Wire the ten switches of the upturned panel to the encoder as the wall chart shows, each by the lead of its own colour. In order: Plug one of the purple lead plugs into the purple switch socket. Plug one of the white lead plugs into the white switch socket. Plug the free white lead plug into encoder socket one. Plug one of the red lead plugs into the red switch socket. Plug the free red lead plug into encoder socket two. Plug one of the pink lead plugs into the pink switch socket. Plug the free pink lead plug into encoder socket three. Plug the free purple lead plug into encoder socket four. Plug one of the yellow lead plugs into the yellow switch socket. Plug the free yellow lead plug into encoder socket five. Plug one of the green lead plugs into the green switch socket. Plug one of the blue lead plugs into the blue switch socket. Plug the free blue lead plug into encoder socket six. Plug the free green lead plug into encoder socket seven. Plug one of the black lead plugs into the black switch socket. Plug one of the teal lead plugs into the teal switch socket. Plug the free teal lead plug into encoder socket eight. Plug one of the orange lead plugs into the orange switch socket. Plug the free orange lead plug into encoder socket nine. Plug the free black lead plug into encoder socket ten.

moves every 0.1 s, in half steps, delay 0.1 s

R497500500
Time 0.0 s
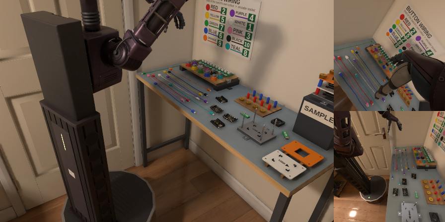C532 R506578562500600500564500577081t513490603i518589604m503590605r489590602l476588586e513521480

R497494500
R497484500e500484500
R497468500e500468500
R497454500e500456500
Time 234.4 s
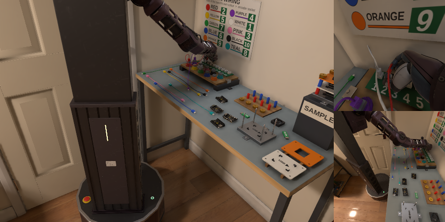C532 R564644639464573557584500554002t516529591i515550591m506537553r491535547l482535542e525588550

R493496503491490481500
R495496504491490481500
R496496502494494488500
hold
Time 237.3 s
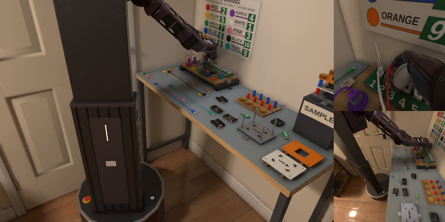C532 R564644639468583546575492566002t515529590i515550592m506537553r491536547l482535542e527586551

hold
R495498497498510499500
R495498497498518499500
R495496497500518497500
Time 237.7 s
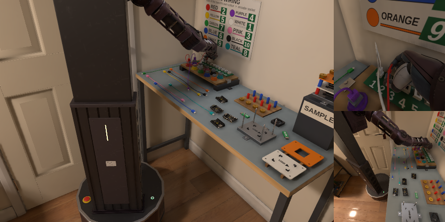C532 R564644639469583546576493565002t514529590i515550592m506537553r491536547l482535542e527586550

R497498498498512499500
R497498498500508500500
hold
hold
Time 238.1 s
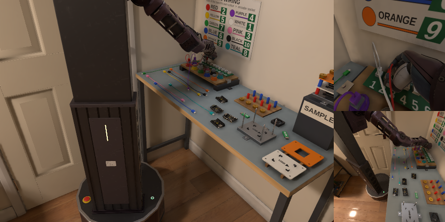C532 R564643639474584548582493557002t513529590i515550592m506537553r491536547l482535542e526588548

hold
R497498500496506502500
R496498499492512504500
R496498499492514504500
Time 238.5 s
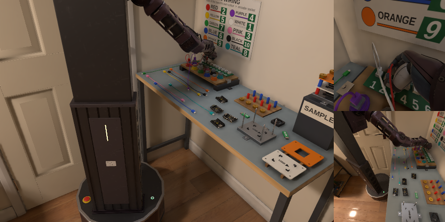C532 R564644639474584548583493555002t513529590i515550592m506537553r491536547l482535542e525588548

R498500499496510502500t506525482i506475481
R498500499499506502500
hold
hold
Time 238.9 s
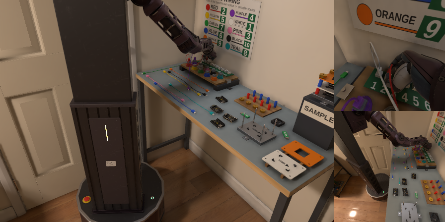C532 R564644639476585547587497549002t513530591i515550592m506537553r491536547l482535542e523590549

hold
R497500498499502502500
R497502498
R496504499
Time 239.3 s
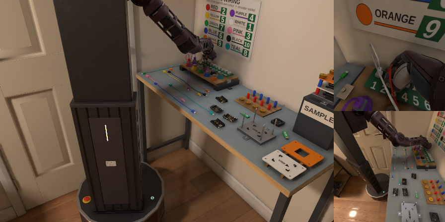C532 R564644639476585547587498549002t514530591i515550592m506537553r491536547l482535542e523590549

R496506499
R497508498497496500500
R497510500496490499500
R497512500497486498500
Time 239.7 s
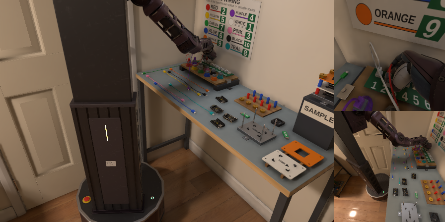C532 R563644639475585547587498549002t514530591i515551592m506537553r491536547l482535542e523590549

R497512500497488498500
R498512499494490498500
R496512499494496498500
R496512499494500498500
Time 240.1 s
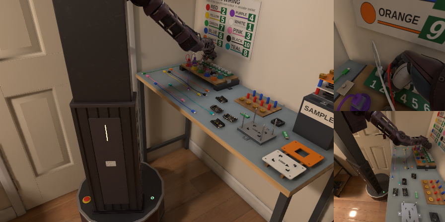C532 R564644639473586543583498556002t516530590i515550592m506537553r491536547l482535542e525587551

R496514499496502499500
hold
hold
R497510498
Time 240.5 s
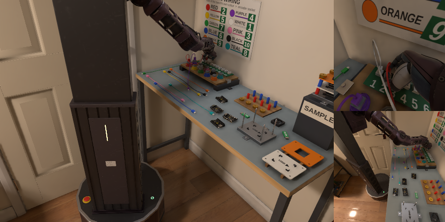C532 R563644639474587541583498556002t517530590i515550592m506537553r491536547l482535542e525587551

hold
R497508498e504496498
R497502498
R497500500498498499500
R497498500
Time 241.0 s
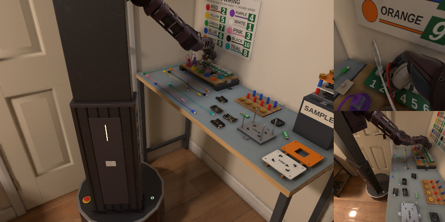C532 R563644639474588541583498556002t517530590i515550592m506537553r491536547l482535542e526587551

R496496499500500500500
hold
R497496500i506474479
hold
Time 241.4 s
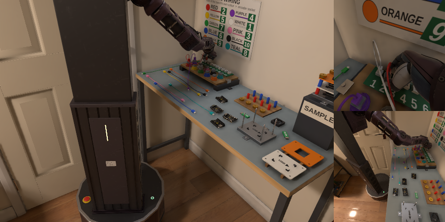C532 R563644639474588541583498556001t517530591i515551593m506537553r491536547l482535542e526587550

hold
hold
R501498496509502501500
R503500492518504503500
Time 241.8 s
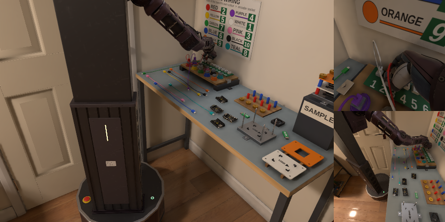C532 R563644639474588541583498556001t517530591i515551593m506537553r491536547l482535542e526587550

R501500491518504503500
R500500493510502503500
hold
R500500497
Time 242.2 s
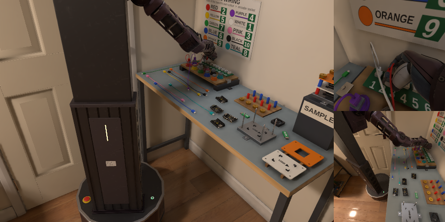C532 R564644638473583549584495554001t517530591i515551593m506537553r491536547l482535542e526588548

hold
hold
R496500499504500498500
R496500499507500497500
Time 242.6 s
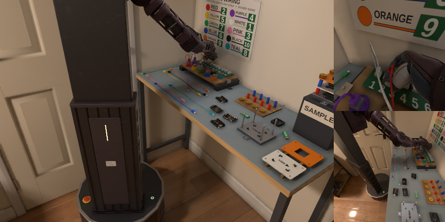C532 R564644638473582550584494554001t517530591i515551593m506537553r491536547l482535542e526588548

R496502499
R497504500
R497506500500498500500
R497506500498496499500
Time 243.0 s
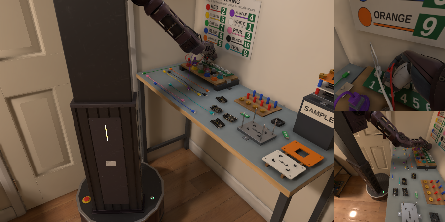C532 R564644638474581552584492554001t517530591i515551593m506537553r491536547l482535542e526588547

R494508501497490498500
R496510502496488499500
R497510500494488498500
R497510500495490497500
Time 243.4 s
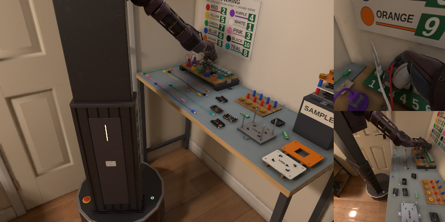C532 R564644638472582550581492558001t517530590i515551592m506537553r491536547l482535542e527586549

R496510502495494497500
R496512502494500498500
hold
hold
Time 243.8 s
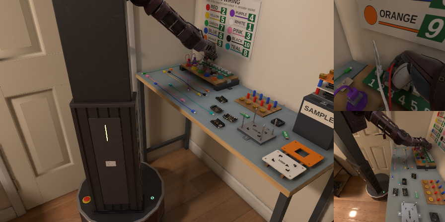C532 R564645638472584547578492562001t517530590i515551592m506537553r491536547l482535542e528585550

hold
R497506500500500500500
R497500498
R497498498
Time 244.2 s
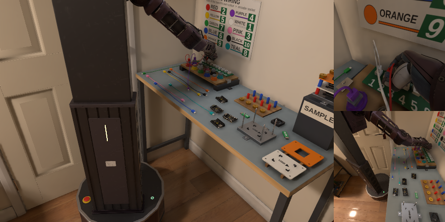C532 R564645638472584547579492561001t517530590i515551592m506537553r491536547l482535542e528585550

R498496499
hold
R496494499
R497496498
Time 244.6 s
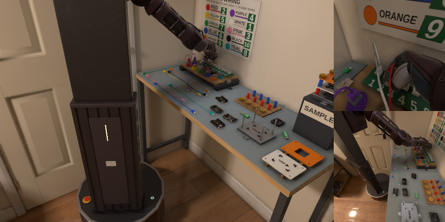C532 R564644638472584547579492561001t517530591i515551593m506537553r491536547l482535542e528585548

hold
hold
R497498500502508501500
R498498503500514503500e493506500
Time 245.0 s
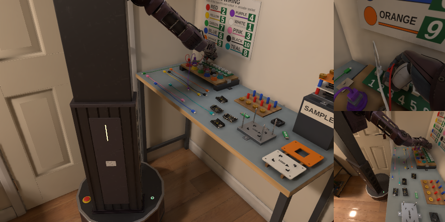C532 R564644638472584547579492561001t517530591i515551593m506537553r491536547l482535542e529585548

R498498503500514503500
R500498503502510501500
hold
hold
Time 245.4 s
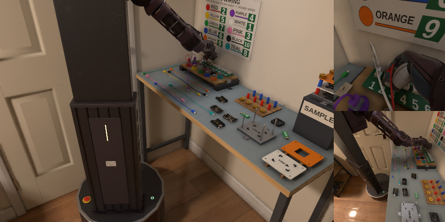C532 R565644639475583550584493554001t517530591i515551593m506537553r491536547l482535542e527586548

hold
R496500499497500498500
R494504501495498497500
R494504501
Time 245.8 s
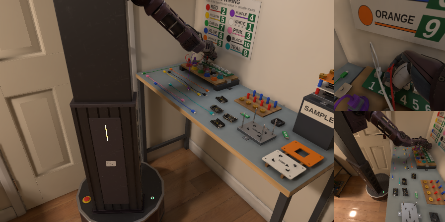C532 R564644639476584549584493554001t517530591i515551593m506537553r491536547l482535542e527587548

R496506499498496499500
R494508501497490498500
R494510501497486498500
R496510499494488498500
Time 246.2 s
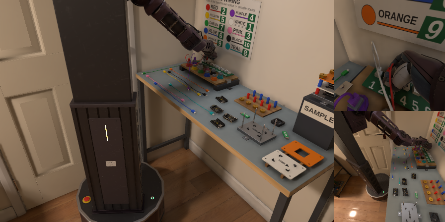C532 R564644639475585547581492558001t517530591i515551592m506537553r491536547l482535542e527586549

R497512500494490498500
R496512499494494498500
R496512499495500497500
hold
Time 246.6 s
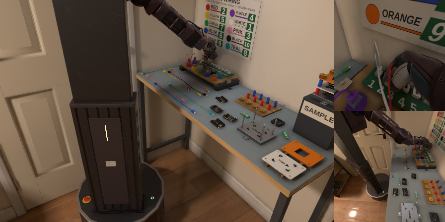C532 R564644639474586543578492562001t517530590i515551592m506537553r491536547l482535542e529583551

hold
R496512499497500500500
hold
hold
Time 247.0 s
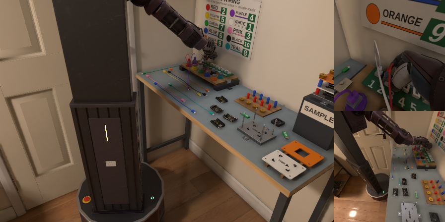C532 R564644639475587543578492561001t517530590i515551592m506537553r491536547l482535542e529584551

hold
R496506499
R496498499500500500500
hold
R496496499
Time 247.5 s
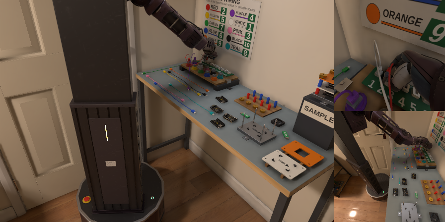C532 R564644639475587543578492561001t517530591i515551592m506537553r491536547l482535542e529584550

hold
hold
hold
R497498498507504505500
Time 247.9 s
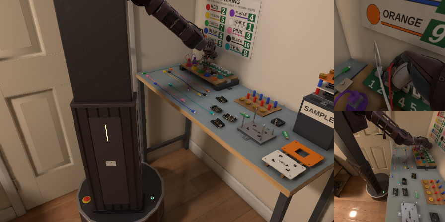C532 R564644639475587543578492561001t517530591i515551593m506537553r491536547l482535542e529584550

R495498497512508511500
R495500497510508510500
R497502498
R496504499500498500500
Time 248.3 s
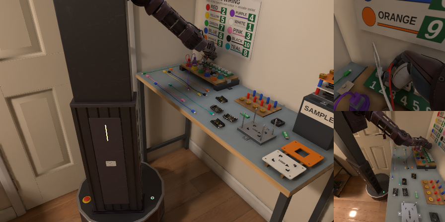C532 R564644639473583549581493558001t517530591i515551593m506537553r491536547l482535542e529585548

R496504499
R496506499498492499500
R496508499497488498500e511482515
R497508500495486497500
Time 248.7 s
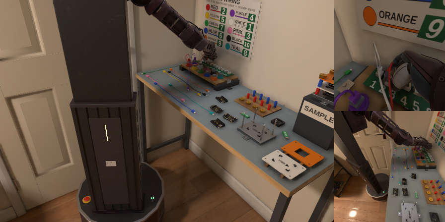C532 R564644639471583548579492561001t517530591i515551593m506537553r491536547l482535542e529584549

R496510499495488497500
R496510499495494497500
R494510501495500497500
hold
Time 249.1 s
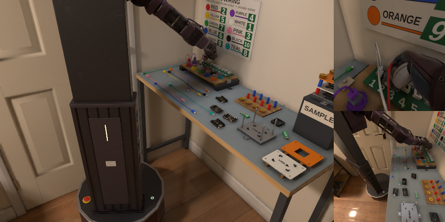C532 R564644639471585544575492565001t517530590i515551592m506537553r491536547l482535542e530581552

hold
R496510499497500500500
hold
hold
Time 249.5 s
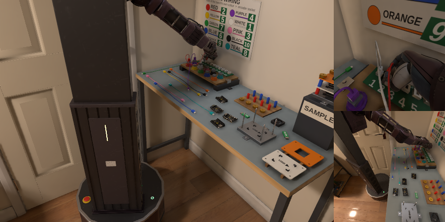C532 R564644639471585544576492565001t517530590i515551592m506537553r491536547l482535542e531581552

hold
R496504499500500500500
R496498499
R497496500
hold
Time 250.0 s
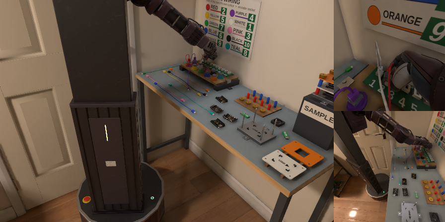C532 R564644639471585544576492565001t517530590i515551593m506537553r491536547l482535542e531581551

R496494499
hold
hold
hold
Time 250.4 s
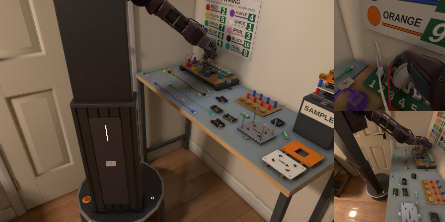C532 R564644639471585544576492565001t517530591i515551593m506537553r491536547l482535542e531581550

R497500493503506500500
R497498490504512501500
R496498492506512502500e500508483
R496498495504510501500e498506489
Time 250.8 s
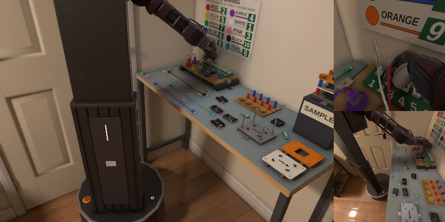C532 R564644639473584546578491562001t517530591i515551593m506537553r491536547l482535542e531581549

hold
R497498498
hold
hold
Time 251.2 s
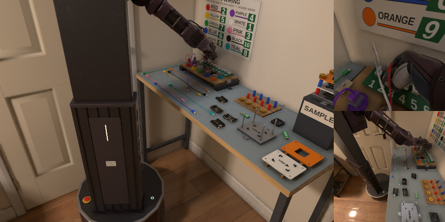C532 R564644638475583549581491558001t517530591i515551593m506537553r491536547l482535542e531582547

hold
R496498499499502504500
R493500500500502507500
R494502498
R496504499
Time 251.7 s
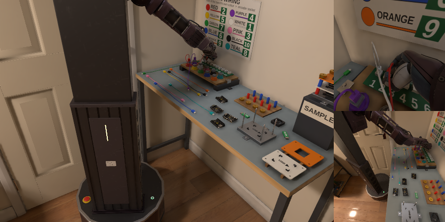C532 R563644638472583549582493557001t517530591i515551593m506537553r491536547l482535542e531582547

R497504500500498500500
R496506499500496500500
R496508499498492499500
R497508500497488498500
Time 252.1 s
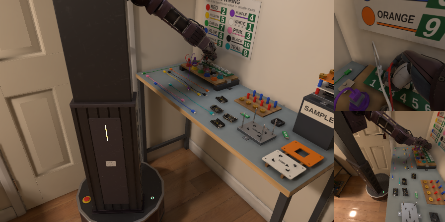C532 R563644638471582549581493559001t517530591i515551593m506537553r491536547l482535542e532581548

R497510500495488497500
R497510500495490497500
R496510499494494498500
R496510499494500498500
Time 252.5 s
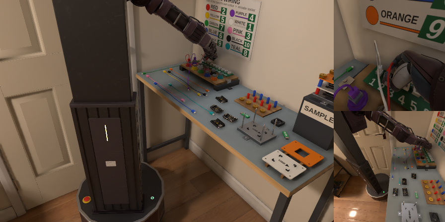C532 R564644638470584545576493564001t518530590i515551593m506537553r491536547l482535542e533579551

hold
hold
hold
R493512495498506496500
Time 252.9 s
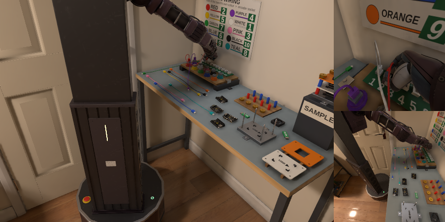C532 R564644638471585544577493564001t518530590i515551593m506537553r491536547l482535542e533578551

R492510497499512494500e501506488
R491508499494510491500e494512491
R492508501488504486500
R493510503485498487500
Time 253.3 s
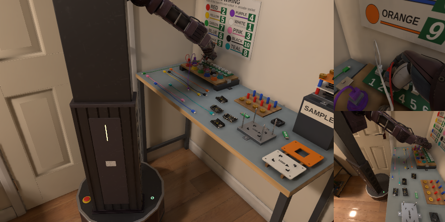C532 R563644638477587544580491560001t518530590i515551593m506537553r491536547l482535542e533579549

R494510501489494492500
R497512498502496501500
R498512496515502510500
R498514496518510513500
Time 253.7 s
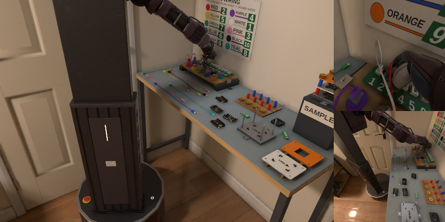C532 R563644638479589541578490562001t518530590i515551593m506537553r491536547l482535542e533579550

R498514496513514509500
R495512497502510501500
R496512499493502495500
hold
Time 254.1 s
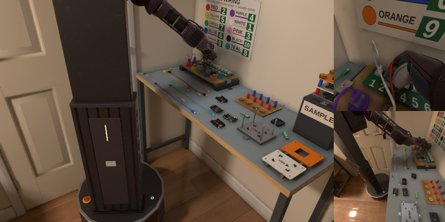C532 R563644638478584549582489556001t518530590i515551593m506537553r491536547l482535542e531582547

hold
R496506499
R496498499500500500500
hold
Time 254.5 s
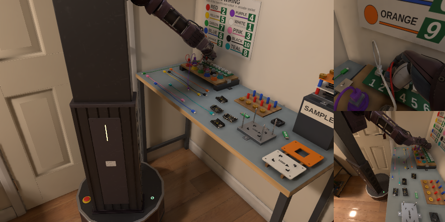C532 R563644638479586547582489556001t518530590i515551593m506537553r491536547l482535542e531582547

R497496500
hold
R497496498
hold
